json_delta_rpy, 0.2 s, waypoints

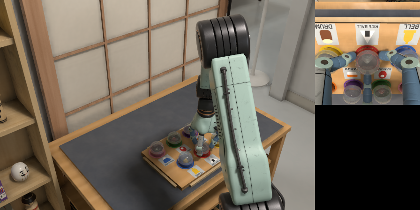R -298 -366 57, 0 0 -100, 86 -50 0, 52, tips 0 -34 146, 30 16 146, -29 17 146. Base. Camera 386 196 861, -52 -62 -58, -76 64 0

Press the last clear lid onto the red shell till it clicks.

{"arm": {"position": {"x": 0.1, "y": 0.1, "z": -0.4}, "grip": 0.46, "thumb": {"thumb_x": 0.0, "thumb_y": -6.8, "thumb_z": 0.3}, "index": {"index_x": 5.0, "index_y": 4.0, "index_z": 0.0}, "middle": {"middle_x": -5.9, "middle_y": 3.4, "middle_z": 0.0}}}
